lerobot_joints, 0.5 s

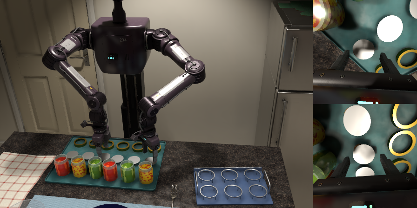R joints 94 6 -130 85 -51 8 85, 467 -30 56, 0 0 -100, -100 8 0, 75. L joints 72 43 -95 89 -72 -13 90, 476 211 56, 0 0 -100, -71 -71 0, 75. Torso joints 919. Base. Camera 1780 501 1101, -85 -16 -49, -16 99 -4
{"right_j1.pos": 94.4, "right_j2.pos": 6.0, "right_j3.pos": -129.6, "right_j4.pos": 84.6, "right_j5.pos": -51.1, "right_j6.pos": 7.8, "right_j7.pos": 84.6, "right_grip.pos": 68, "left_j1.pos": 71.7, "left_j2.pos": 42.7, "left_j3.pos": -95.0, "left_j4.pos": 89.1, "left_j5.pos": -72.3, "left_j6.pos": -13.1, "left_j7.pos": 89.8, "left_grip.pos": 68, "t1.pos": 919.0, "forward.pos": 0.0, "left.pos": 0.0, "turn_left.pos": 0.0}

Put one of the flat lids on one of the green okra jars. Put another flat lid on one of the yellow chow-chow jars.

{"right_j1.pos": 89.6, "right_j2.pos": 5.8, "right_j3.pos": -128.6, "right_j4.pos": 80.4, "right_j5.pos": -51.3, "right_j6.pos": 5.1, "right_j7.pos": 81.2, "right_grip.pos": 68, "left_j1.pos": 69.4, "left_j2.pos": 41.1, "left_j3.pos": -96.2, "left_j4.pos": 85.3, "left_j5.pos": -68.9, "left_j6.pos": -13.8, "left_j7.pos": 87.4, "left_grip.pos": 68, "t1.pos": 918.1, "forward.pos": 0.0, "left.pos": 0.0, "turn_left.pos": 0.0}
